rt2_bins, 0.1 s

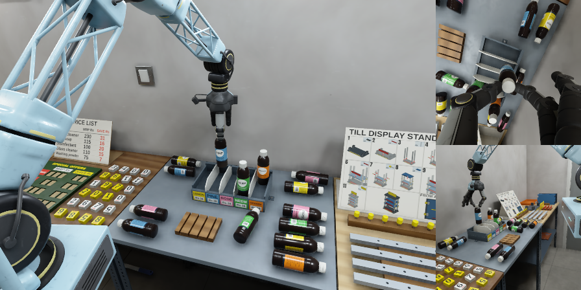R 753 -296 250, 4 4 -100, 100 6 5, 20, tips 0 -23 176, 30 95 176, 0 21 178, -30 94 176. Base. Camera -228 -406 717, 88 11 -47, 9 -99 -6

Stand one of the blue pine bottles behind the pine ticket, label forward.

0 129 127 122 130 128 128 246 128 128 128 128 128 128 128 128 128 128 128 128 128 128 128
